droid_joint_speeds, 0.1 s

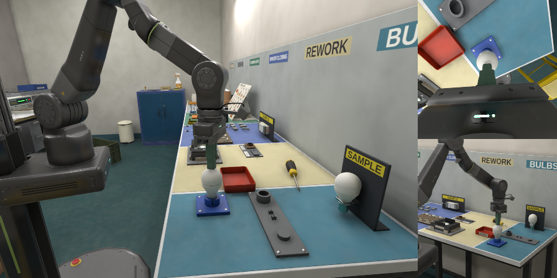R joints 33 45 79 0 56 7, 478 -347 932, 0 0 -100, -64 -77 0, 0. Torso joints 480. Camera 309 -865 1169, 29 91 -29, 95 -31 -2

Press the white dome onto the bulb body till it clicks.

[0.01, 0.03, 0.01, 0.00, -0.05, -0.01, 1.00, -0.001]
